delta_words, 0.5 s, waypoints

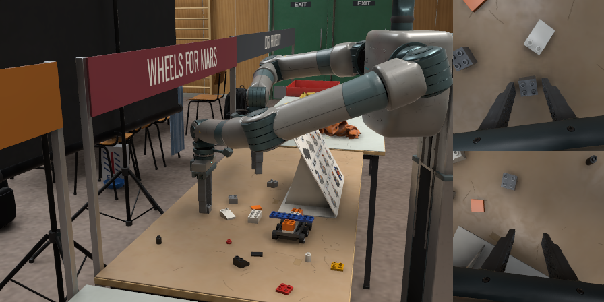R 105 522 1717, 0 100 0, -15 0 99, 51. L -76 603 1557, 0 100 0, -25 0 -97, 52. Base. Camera 623, 0 26 97, 100 1 0

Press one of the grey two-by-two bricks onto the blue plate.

R right 0 L down 1 tipaway 0 close 51 B500500500
